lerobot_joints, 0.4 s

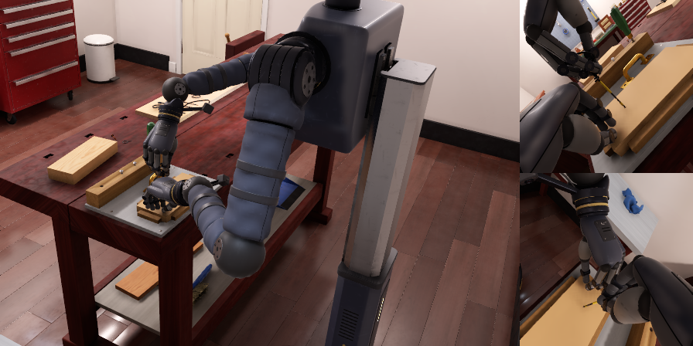R joints 58 19 -82 82 88 -56 -50, 459 48 112, 0 -1 -100, -21 98 -1, 0, tips 10 47 122, 18 48 124, 4 52 124, -13 47 122, -28 49 109. L joints -6 30 -40 108 -22 -33 48, 433 99 37, 36 -13 -92, -87 32 -38, 1, tips 15 -39 124, 21 -55 126, 4 -55 125, -12 -56 122, -28 -58 109. Torso joints 916. Base. Camera -295 1071 848, 36 -79 -50, -89 -46 7
{"right_j1.pos": 57.9, "right_j2.pos": 19.0, "right_j3.pos": -82.4, "right_j4.pos": 81.9, "right_j5.pos": 87.7, "right_j6.pos": -56.0, "right_j7.pos": -49.5, "right_grip.pos": 0, "right_thumb_x.pos": 10.3, "right_thumb_y.pos": 47.2, "right_thumb_z.pos": 122.0, "right_index_x.pos": 18.0, "right_index_y.pos": 47.9, "right_index_z.pos": 123.8, "right_middle_x.pos": 4.0, "right_middle_y.pos": 51.6, "right_middle_z.pos": 123.8, "right_ring_x.pos": -12.5, "right_ring_y.pos": 47.2, "right_ring_z.pos": 122.0, "right_little_x.pos": -28.1, "right_little_y.pos": 48.7, "right_little_z.pos": 108.7, "left_j1.pos": -6.3, "left_j2.pos": 30.3, "left_j3.pos": -40.4, "left_j4.pos": 108.2, "left_j5.pos": -22.2, "left_j6.pos": -32.7, "left_j7.pos": 48.4, "left_grip.pos": 1, "left_thumb_x.pos": 14.8, "left_thumb_y.pos": -39.1, "left_thumb_z.pos": 124.0, "left_index_x.pos": 20.8, "left_index_y.pos": -55.2, "left_index_z.pos": 125.5, "left_middle_x.pos": 4.2, "left_middle_y.pos": -55.3, "left_middle_z.pos": 125.5, "left_ring_x.pos": -12.3, "left_ring_y.pos": -55.8, "left_ring_z.pos": 122.0, "left_little_x.pos": -27.9, "left_little_y.pos": -57.8, "left_little_z.pos": 109.2, "t1.pos": 916.3, "forward.pos": 0.0, "left.pos": 0.0, "turn_left.pos": 0.0}

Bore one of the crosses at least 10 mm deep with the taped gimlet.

{"right_j1.pos": 51.3, "right_j2.pos": 23.1, "right_j3.pos": -81.0, "right_j4.pos": 98.2, "right_j5.pos": 46.8, "right_j6.pos": -51.7, "right_j7.pos": 12.2, "right_grip.pos": 1, "right_thumb_x.pos": 17.3, "right_thumb_y.pos": 66.6, "right_thumb_z.pos": 113.2, "right_index_x.pos": 19.7, "right_index_y.pos": 39.0, "right_index_z.pos": 120.1, "right_middle_x.pos": 4.1, "right_middle_y.pos": 45.9, "right_middle_z.pos": 121.6, "right_ring_x.pos": -12.5, "right_ring_y.pos": 47.7, "right_ring_z.pos": 122.0, "right_little_x.pos": -28.0, "right_little_y.pos": 49.2, "right_little_z.pos": 108.8, "left_j1.pos": -6.4, "left_j2.pos": 30.2, "left_j3.pos": -40.6, "left_j4.pos": 107.5, "left_j5.pos": -22.2, "left_j6.pos": -32.5, "left_j7.pos": 48.5, "left_grip.pos": 20, "left_thumb_x.pos": 16.6, "left_thumb_y.pos": -20.8, "left_thumb_z.pos": 127.6, "left_index_x.pos": 20.7, "left_index_y.pos": -55.3, "left_index_z.pos": 125.1, "left_middle_x.pos": 4.3, "left_middle_y.pos": -55.4, "left_middle_z.pos": 125.2, "left_ring_x.pos": -12.3, "left_ring_y.pos": -55.8, "left_ring_z.pos": 122.0, "left_little_x.pos": -27.9, "left_little_y.pos": -57.8, "left_little_z.pos": 109.2, "t1.pos": 914.4, "forward.pos": 0.0, "left.pos": 0.0, "turn_left.pos": 0.0}
